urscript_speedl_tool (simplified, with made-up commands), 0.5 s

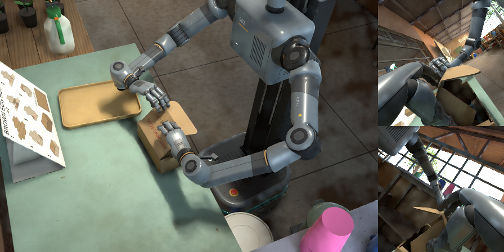R -58 1150 1064, 56 67 -48, 47 -74 -49, 63, tips 17 6 124, 27 85 124, 6 85 125, -16 80 121. L -6 1167 924, -26 75 60, 40 65 -64, 92, tips 16 9 123, 28 -100 125, 6 -100 125, -17 -99 121. Base. Camera 2080, 3 76 64, 100 -4 0

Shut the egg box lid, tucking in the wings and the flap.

right: speedl(in_tool([0.096, 0.049, 0.055, 0.09, -0.42, 0.36]), a=5)
right: rq_move(85)
right: set_thumb([-0.001, -0.002, 0.000])
right: set_index([0.000, 0.006, 0.000])
right: set_middle([0.000, 0.006, 0.000])
right: set_ring([-0.002, 0.016, 0.000])
left: speedl(in_tool([-0.001, 0.003, 0.003, 0.00, 0.00, 0.00]), a=5)
left: rq_move(25)
left: set_thumb([0.001, -0.005, 0.002])
left: set_index([0.001, 0.002, -0.001])
left: set_middle([0.000, 0.000, 0.000])
left: set_ring([0.000, 0.000, 0.000])
set_base([0.000, 0.000, 0.000])
